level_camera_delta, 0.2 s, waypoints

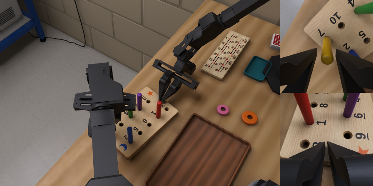R 63 741 514, -45 69 -57, -80 -3 60, 3. L -90 678 398, 0 100 -1, 100 0 -3, 25. Camera 771, -1 81 59, 100 1 0

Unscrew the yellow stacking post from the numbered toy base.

R499500500500499501501 L500500500500503500500
